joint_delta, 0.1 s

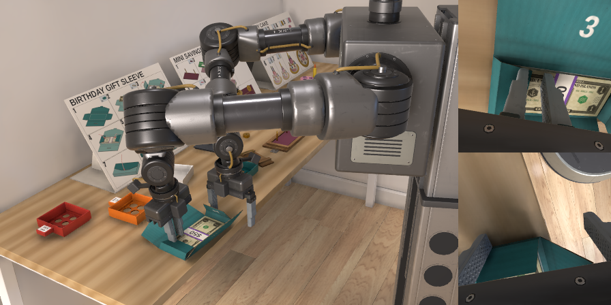R joints 89 -7 -115 102 -66 -4 134, 379 18 24, -3 -1 -100, -90 44 2, 110. L joints 91 19 -119 95 -53 4 -40, 500 121 23, -6 -16 -99, -43 -89 17, 16. Torso joints 693. Base. Camera 147 1102 736, 19 -88 -43, -98 -19 -4

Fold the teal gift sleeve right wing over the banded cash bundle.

R498493501480504508482501 L491499496489506501491501 T499 B500500500
